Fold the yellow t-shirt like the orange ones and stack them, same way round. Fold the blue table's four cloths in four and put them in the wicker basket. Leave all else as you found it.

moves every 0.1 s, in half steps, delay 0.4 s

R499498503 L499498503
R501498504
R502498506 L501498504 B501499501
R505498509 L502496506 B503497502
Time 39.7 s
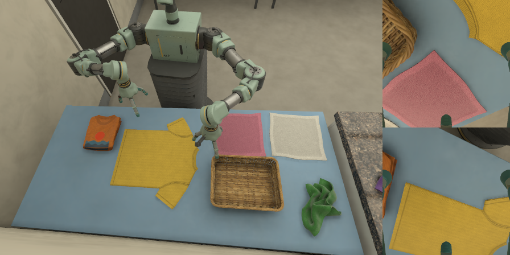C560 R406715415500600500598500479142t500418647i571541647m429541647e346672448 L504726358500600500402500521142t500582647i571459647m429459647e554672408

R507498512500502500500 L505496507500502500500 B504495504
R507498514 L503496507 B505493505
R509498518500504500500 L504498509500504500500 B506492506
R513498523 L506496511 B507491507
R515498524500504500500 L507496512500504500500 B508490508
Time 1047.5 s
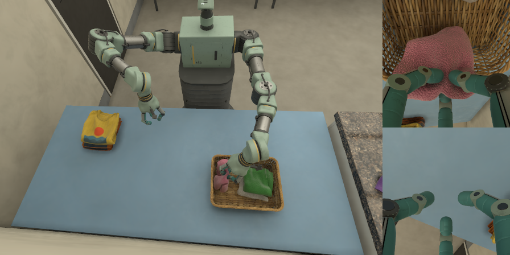C560 R436706382499600492400500509036t500474646i523513646m477513646e390637440 L521725316462592492539509409009t500512643i512494644m490493644e562675389

L539526502
L536530504
L533532503
L527532505499500496500
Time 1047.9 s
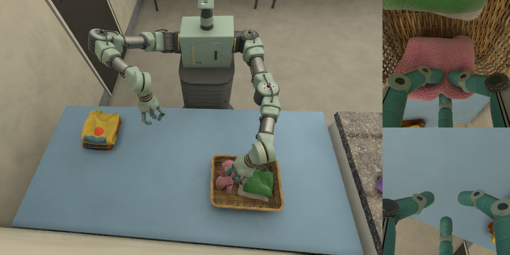C560 R436706382499600492400500509036t500474646i523513646m477513646e390637440 L526728316462592492539509409009t500512643i512494644m490493644e565676389

L521532505498500494500
L515530505498500490500
L513530506
L509528507499500492500
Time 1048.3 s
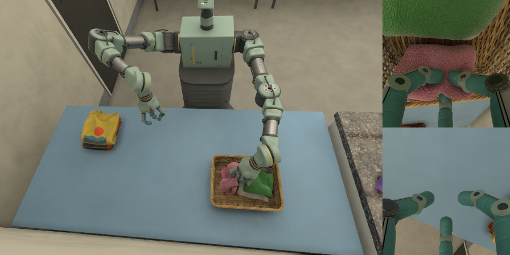C560 R436706382499600492400500509036t500474646i523513646m477513646e390637440 L532733315462592492539509409009t500512643i512494644m490493644e567679389

L507524508
L505516509499498496500
hold
L503500507
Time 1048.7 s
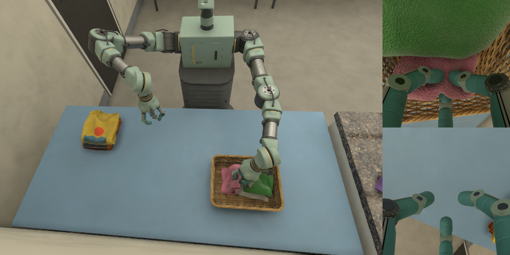C560 R436706382499600492400500509036t500474646i523513646m477513646e390637440 L535739314465593492540507408009t500512643i512494644m490493644e567682389

hold
hold
hold
L496500508499500498500
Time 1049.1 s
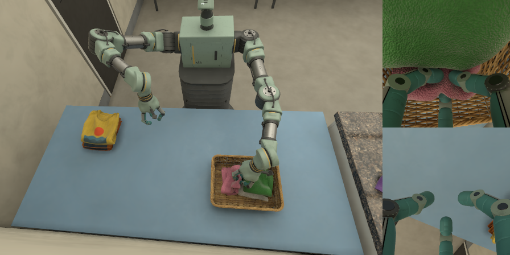C560 R436706382499600492400500509036t500474646i523513646m477513646e390637440 L536742314467594491541505409009t500512643i512494644m490493644e568683390

L492502507499500496500
L487506505496500495500
L484508504495500493500
L484510504495500493500
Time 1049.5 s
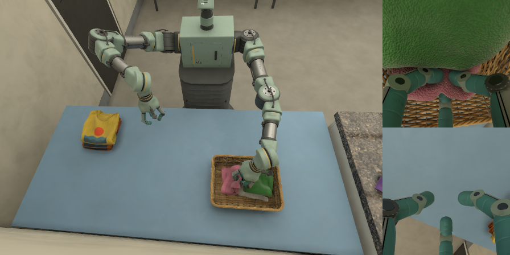C560 R436706382499600492400500509036t500474646i523513646m477513646e390637440 L536742314467594491541505409009t500512643i512494644m490493644e568683390

L484512502495498493500
L484512502495498493500
L484514502495498491500
L486512503495500491500
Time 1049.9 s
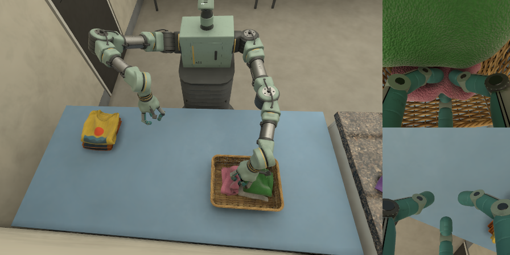C560 R436706382499600492400500509036t500474646i523513646m477513646e390637440 L534743314470595489541503409009t500512643i512494644m490493644e568684389

L491510504495500493500
L495506504
hold
hold
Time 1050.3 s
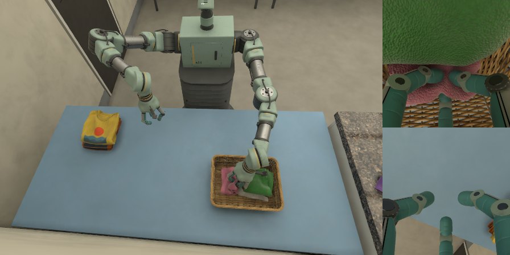C560 R436706383499600492400500509036t500474646i523513646m477513646e390637440 L531745313474596487542499409009t500512643i512494644m490493644e566684389

hold
hold
hold
hold
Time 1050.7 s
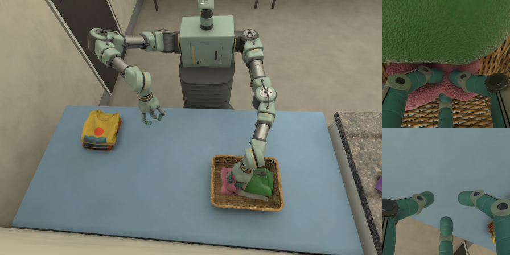C560 R436706383499600492400500509036t500474646i523513646m477513646e390637440 L530746313476596485542496409009t500512643i512495644m490493644e565685389

Lt500479487i472515476m529518475
Lt500494496i487506491m513509490
Lt500515502i509493501m489495501
Lt500523504i519488503m479489503
Lt500523503i521486503m477487502
Lt500516502i521487503m482490502
Lt500509501i517489502m493496501
Lt500502500i514491501m500500501
Lt500496499i498500500m506503499
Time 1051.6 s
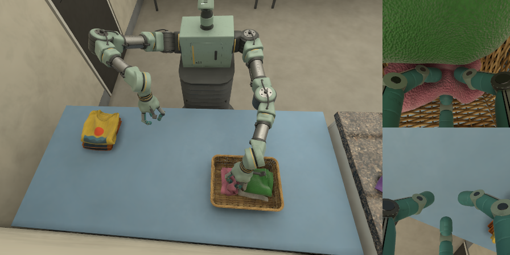C560 R436706382499600492400500509036t500474646i523513646m477513646e390637440 L530746313476596485542496409026t500524645i517491644m482490645e565685389

Lt500485497i482510496m516509495
Lt500476492i468518488m528516487
Lt500474490i467520484m529517484
Lt500485495i481511492m516509493
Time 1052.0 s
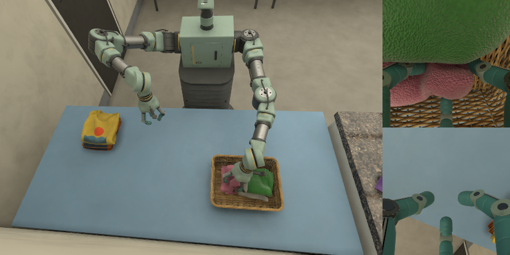C560 R436706383499600492400500509036t500474646i523513646m477513646e390637440 L530746313476596485542496409063t500540647i534481646m467481647e565685389

Lt500497501i494503500m503501501
Lt500501503i499499503m499498504
Lt500502502i500499502m498497503
L500494506t500501502i500499502m499497503
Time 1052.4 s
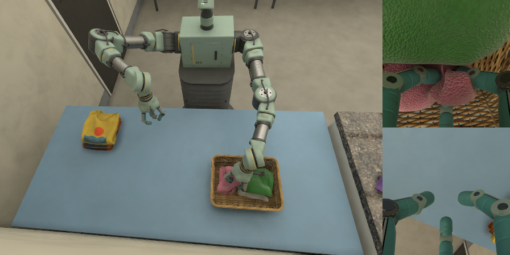C560 R436706382499600492400500509036t500474646i523513646m477513646e390637440 L530747313476596485542496409015t500519641i512494639m488494639e565685389

L500492506i501499501m499498502
Lt500500501i501499502m498498502
L501492508i501499501
L503492507t500501500i501500501m499498501
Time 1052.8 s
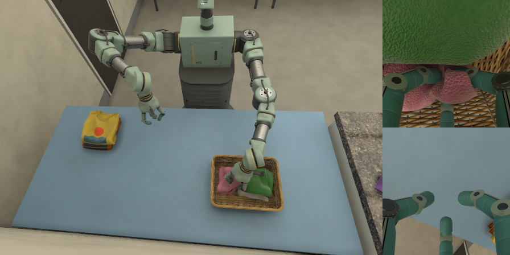C560 R436706382499600492400500509036t500474646i523513646m477513646e390637440 L530747313476596485542496409018t500520644i513493642m486493642e565685389

Lt500501501i501500501m499499501
L502492506m499499501
L502492506i501500501
hold
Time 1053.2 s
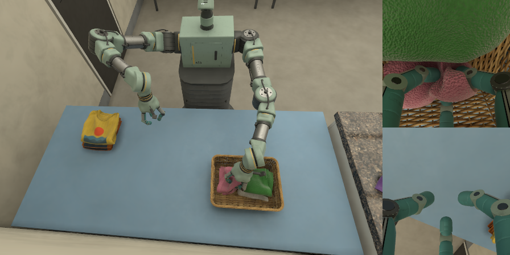C560 R436706382499600492400500509036t500474646i523513646m477513646e390637440 L530746313476596485542496409023t500521645i515491645m483491645e565684389

Lt500499500
hold
hold
hold
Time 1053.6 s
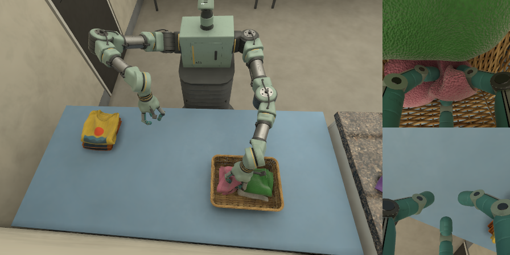C560 R436706382499600492400500509036t500474646i523513646m477513646e390637440 L530745313476596485542496409025t500523646i516491646m482490646e565684389

hold
L502496506
hold
hold
L500496506
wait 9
Lt500492497i491505496m509505496
Lt500481491i478513486m522512487
Lt500472484i467519474m533519475
Lt500474483i467519471m532518473
Lt500476485i468518472m530517475
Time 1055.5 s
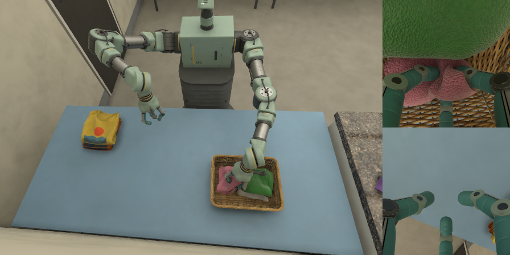C560 R436706382499600492400500509036t500474646i523513646m477513646e390637440 L530745313476596485542496409025t500522647i516491646m482490646e565684389

hold
Li469517473
hold
hold
hold
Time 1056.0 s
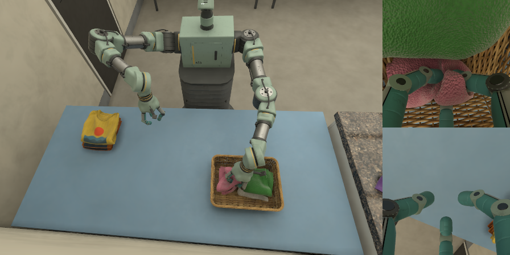C560 R436706382499600492400500509036t500474646i523513646m477513646e390637440 L530745313476596485542496409009t500513643i511495644m489494643e565684389

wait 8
L504492505500500504500
L507486506499500509500
L510480505499500513500
L513476506500500517500
L517474506500500522500
L515476507500500523500
L520478507499502526500
L517480506501502525500
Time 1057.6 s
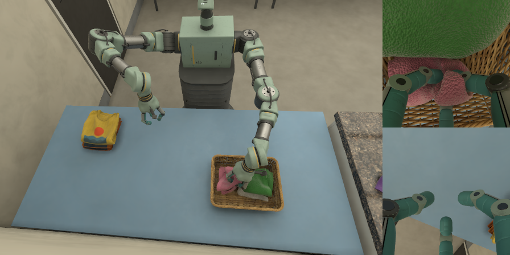C560 R436706382499600492400500509036t500474646i523513646m477513646e390637440 L531743313472595485542498409009t500513643i511494644m489494643e567684389

L519482506501502525500
L517486506500502523500
L515488507500502522500
L514492508500502517500
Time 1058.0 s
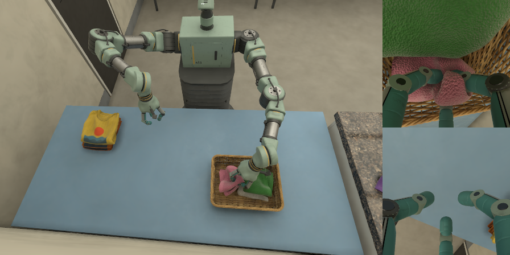C560 R436706382499600492400500509036t500474646i523513646m477513646e390637440 L533739313460591485541503409009t500513643i510494643m489493643e573684390

Lm530518474
hold
hold
L500496506
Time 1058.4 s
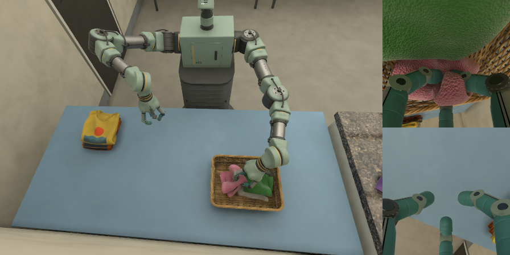C560 R436706382499600492400500509036t500474646i523513646m477513646e390637440 L535737313449585486539509408009t500513643i510494643m489493643e577685391

hold
hold
hold
hold
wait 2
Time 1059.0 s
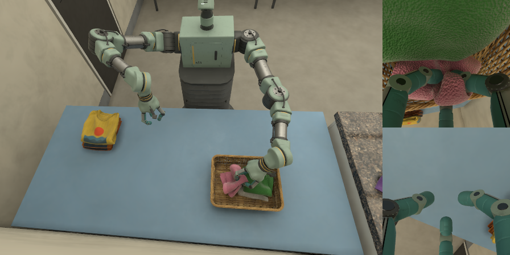C560 R436706382499600492400500509036t500474646i523513646m477513646e390637440 L536737313446583487539510408009t500513643i510494643m489493643e578686391

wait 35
L501498508496504500500
L503498507493510498500
L504498509488516496500
L505498509485522495500
L506498511483526494500
L506500511483528494500i469518473
L506500511482528492500
L506500511483528494500
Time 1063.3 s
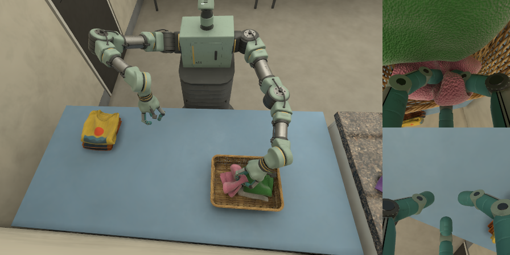C560 R436706382499600492400500509036t500474646i523513646m477513646e390637440 L536737313446583487535507407009t500513643i510494643m489493643e579686391

L505500509485524493500m531517474
L505498509487520494500
hold
L502498506495508498500
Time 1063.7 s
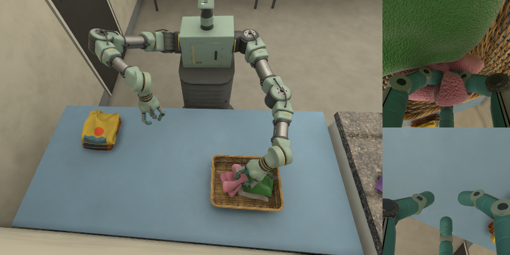C560 R436706382499600492400500509036t500474646i523513646m477513646e390637440 L537738314447584487521498402009t500513643i509494643m488494643e581686392

hold
hold
hold
L500496506
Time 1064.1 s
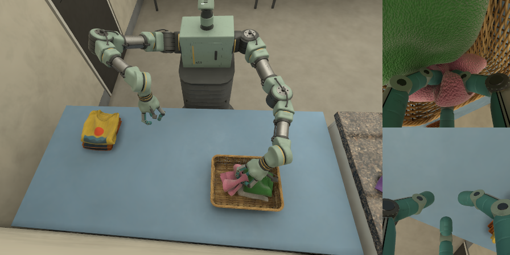C560 R436706382499600492400500509036t500474646i523513646m477513646e390637440 L538738314449585486509490401009t500513643i509494643m487495643e582686392

hold
hold
hold
L500496506499500498500
L502494506499498496500t500485491i478514482m524512482
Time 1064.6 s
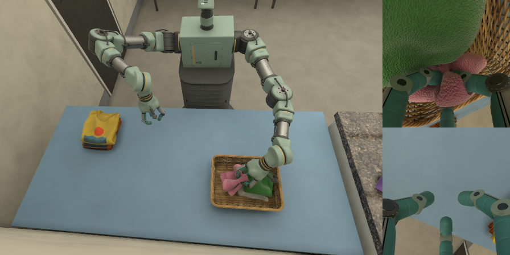C560 R436706382499600492400500509036t500474646i523513646m477513646e390637440 L538738314449585486508489401009t500513643i509494643m487495643e582686392

L502492506499498492500t500506500i501501497m502499497
L504490505498498490500t500524504i522488503m481487503
L502488506500498489500t500528503i527485503m477484503
L502488506498500490500t500527503i528484503m475483503
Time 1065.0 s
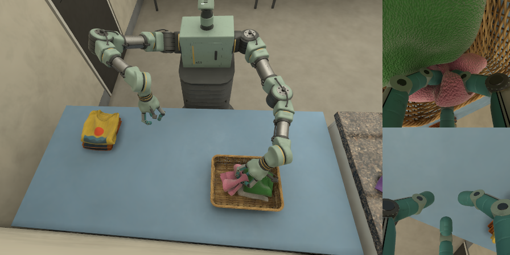C560 R436706382499600492400500509036t500474646i523513646m477513646e390637440 L538738314449585486508489401009t500513643i509494643m487495643e582686392

L502490506498500490500t500511501i514492501m487492501
L502492506499500492500t500502500i504497500m496498500
L504494505t500497500i499500500m501501500
L504494505i499501500
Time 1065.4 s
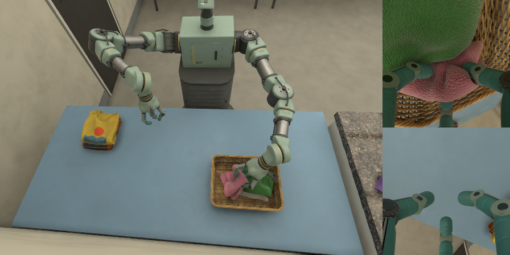C560 R436706382499600492400500509036t500474646i523513646m477513646e390637440 L538737314454587485508488401053t500537646i528484646m471483646e583685392

hold
L504494505
hold
L504494505
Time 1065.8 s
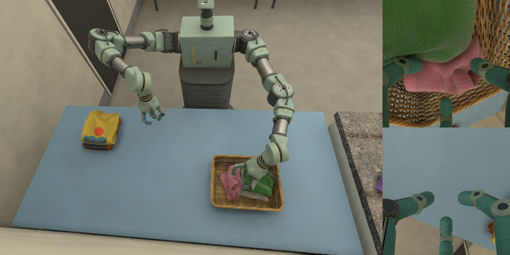C560 R436706382499600492400500509036t500474646i523513646m477513646e390637440 L539736314457589485508487401069t500542647i536479647m463479647e582683392

L503496503
L503496503
L503496503
L504496505
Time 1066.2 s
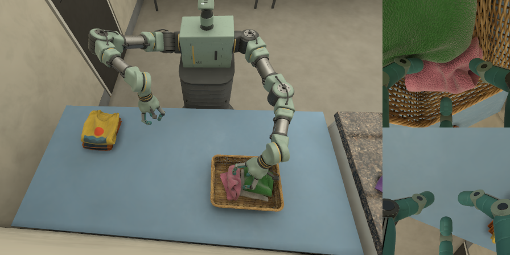C560 R436706382499600492400500509036t500474646i523513646m477513646e390637440 L539736314457589485508487401068t500542647i536479647m464479647e583683392

hold
L504496505
L504494505
hold
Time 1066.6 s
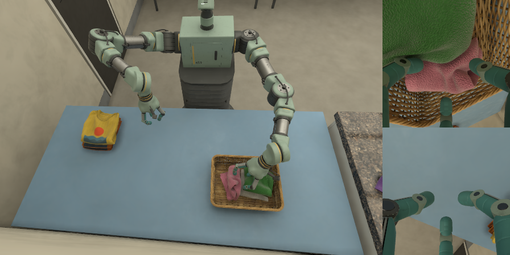C560 R436706382499600492400500509036t500474646i523513646m477513646e390637440 L540736314457589485508487401068t500542647i536479647m464479647e582682392

L504494505
L504496505
hold
hold
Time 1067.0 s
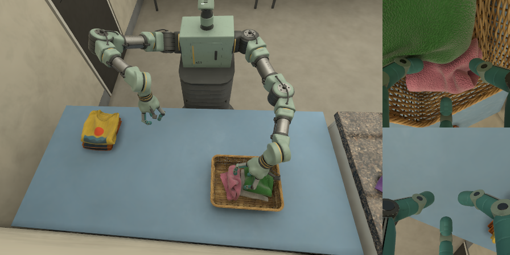C560 R436706382499600492400500509036t500474646i523513646m477513646e390637440 L540735314457589485508487401068t500542647i536479647m464479647e583682392

hold
L500486504500498496500
L500476504499498492500
L496462506499498485500
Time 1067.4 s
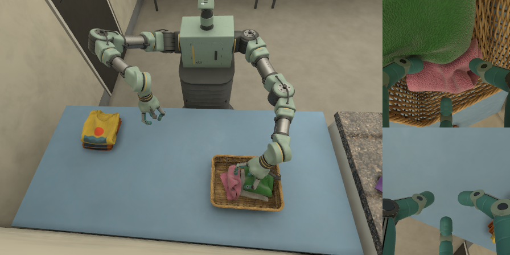C560 R436706382499600492400500509036t500474646i523513646m477513646e390637440 L541735314457589485508487401068t500542647i536479647m464479647e583682392

L493456509500496483500
L488450509502490482500
L486448509504484482500
L481446511504480483500
L477450513506480483500
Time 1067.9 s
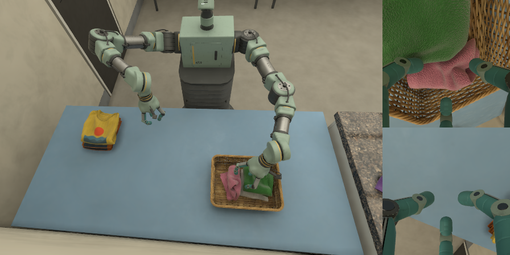C560 R436706382499600492400500509036t500474646i523513646m477513646e390637440 L541732314462591484508487401068t500542647i536479647m464479647e582680392

L473454514504480483500
L473460512504480483500
L474466512503482486500
L476472511504486488500
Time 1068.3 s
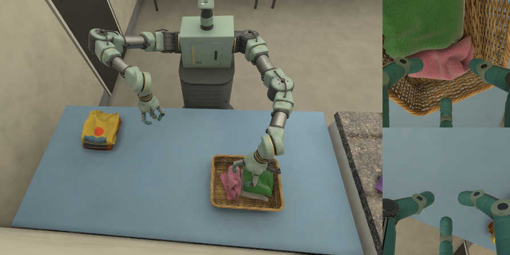C560 R436706382499600492400500509036t500474646i523513646m477513646e390637440 L539724315472595483515487402068t500542647i536479647m464479647e579673392

hold
L492490507
hold
hold
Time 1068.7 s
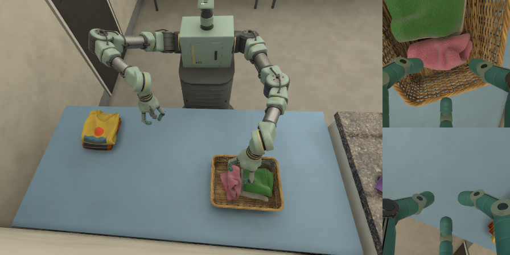C560 R436706382499600492400500509036t500474646i523513646m477513646e390637440 L535718316482597483524488404068t500542647i536479647m464479647e574667391

hold
hold
hold
hold
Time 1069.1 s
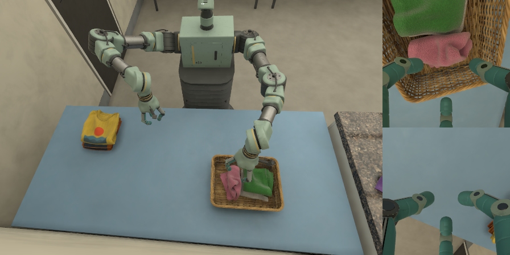C560 R436706382499600492400500509036t500474646i523513646m477513646e390637440 L533717317485598484526488404068t500542647i536479647m464479647e570665391

L501500504
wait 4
L495504508500496500500t500491500i493504500m507504500
L486512514501490497500t500488500i490506500m510506500
L477522517502486495500t500489500i490506500m510506500
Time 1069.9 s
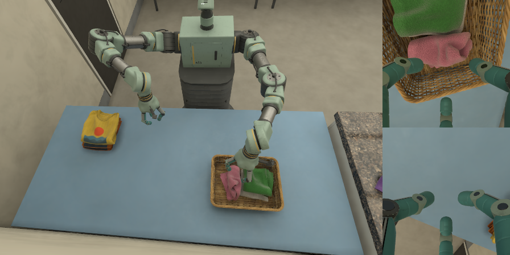C560 R436706382499600492400500509036t500474646i523513646m477513646e390637440 L533717317485598484526488404068t500542647i536479647m464479647e570665391

L473530519504482492500t500492498i489506497m511506497
L471538519503480490500t500498500i498501500m502501500
L473544519503478490500t500491498i491505497m509506497
L478548515502482493500t500483494i482510492m519511492
L483550513502486495500t500502500i502499501m499499501
